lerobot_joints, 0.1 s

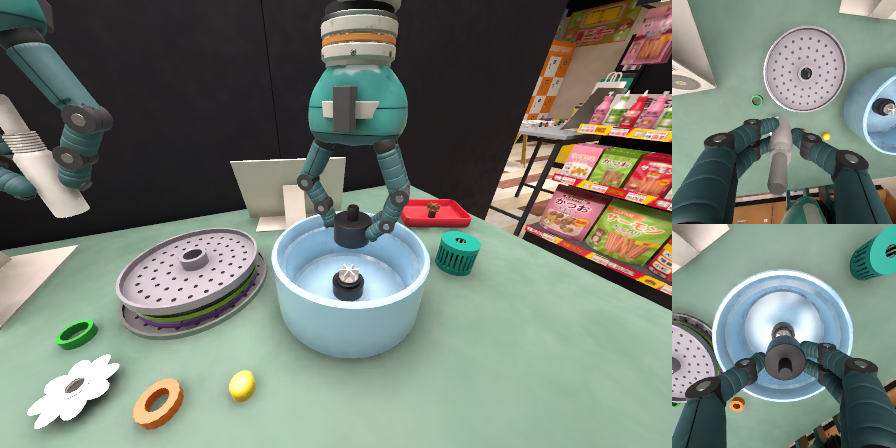R joints 96 49 -79 111 89 -83 -159, 418 -78 122, 0 0 -100, -48 -88 0, 35, tips 0 -26 145, 12 25 146, -12 26 147. L joints 86 65 -57 118 -87 97 -18, 416 180 193, 0 0 -100, 1 -100 0, 11, tips 0 14 144, 12 -13 146, -12 -14 146. Torso joints 458. Base. Head -11 30. Camera 196 -17 249, 85 -16 -50, -19 -98 0
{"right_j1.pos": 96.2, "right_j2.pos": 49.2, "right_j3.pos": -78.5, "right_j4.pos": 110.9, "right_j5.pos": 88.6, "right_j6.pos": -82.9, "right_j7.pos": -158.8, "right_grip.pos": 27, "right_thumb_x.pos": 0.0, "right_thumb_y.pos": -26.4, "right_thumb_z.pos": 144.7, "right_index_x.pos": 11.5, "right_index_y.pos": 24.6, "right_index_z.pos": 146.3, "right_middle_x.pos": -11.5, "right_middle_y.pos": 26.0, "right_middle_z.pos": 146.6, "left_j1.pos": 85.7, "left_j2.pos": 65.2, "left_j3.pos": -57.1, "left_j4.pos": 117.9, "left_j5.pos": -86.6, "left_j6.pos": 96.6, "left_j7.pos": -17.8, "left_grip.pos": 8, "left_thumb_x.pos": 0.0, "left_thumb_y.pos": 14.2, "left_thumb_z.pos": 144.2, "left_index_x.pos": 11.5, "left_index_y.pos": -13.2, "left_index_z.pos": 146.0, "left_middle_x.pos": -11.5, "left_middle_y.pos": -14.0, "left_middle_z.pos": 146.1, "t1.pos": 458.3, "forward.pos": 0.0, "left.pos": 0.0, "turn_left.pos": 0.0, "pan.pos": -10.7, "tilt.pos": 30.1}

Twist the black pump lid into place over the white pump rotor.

{"right_j1.pos": 94.5, "right_j2.pos": 48.5, "right_j3.pos": -79.5, "right_j4.pos": 110.4, "right_j5.pos": 86.6, "right_j6.pos": -81.1, "right_j7.pos": -162.9, "right_grip.pos": 16, "right_thumb_x.pos": 0.0, "right_thumb_y.pos": -5.2, "right_thumb_z.pos": 137.4, "right_index_x.pos": 11.5, "right_index_y.pos": 9.2, "right_index_z.pos": 141.9, "right_middle_x.pos": -11.5, "right_middle_y.pos": 8.1, "right_middle_z.pos": 141.5, "left_j1.pos": 85.7, "left_j2.pos": 65.2, "left_j3.pos": -57.1, "left_j4.pos": 117.8, "left_j5.pos": -86.7, "left_j6.pos": 96.6, "left_j7.pos": -17.9, "left_grip.pos": 0, "left_thumb_x.pos": 0.0, "left_thumb_y.pos": -9.0, "left_thumb_z.pos": 131.9, "left_index_x.pos": 11.5, "left_index_y.pos": 4.9, "left_index_z.pos": 137.9, "left_middle_x.pos": -11.5, "left_middle_y.pos": 5.6, "left_middle_z.pos": 136.8, "t1.pos": 458.8, "forward.pos": 0.0, "left.pos": -0.2, "turn_left.pos": 0.0, "pan.pos": -10.5, "tilt.pos": 30.0}
